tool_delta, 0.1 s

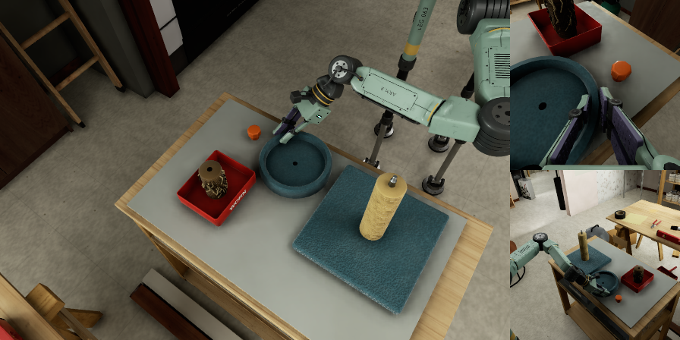R 14 872 662, -65 73 -22, -32 0 95, 16. Camera 922, -7 85 53, 100 8 0

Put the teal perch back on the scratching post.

R509500490501500501484
